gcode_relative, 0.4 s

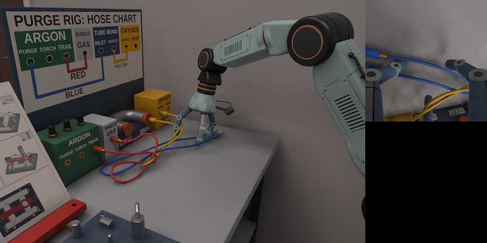R 514 -158 28, 10 22 -97, 43 87 24, 90, tips 0 -49 146, 42 24 147, -50 35 146. Base. Camera 142 627 419, 44 -82 -36, -88 -48 2

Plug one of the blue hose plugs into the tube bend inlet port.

G91 G1 X-1.1 Y-1.5 Z23.1 A0.0 B0.0 C0.0 S71.9
M100 (middle) 6.0 -7.7 -1.2
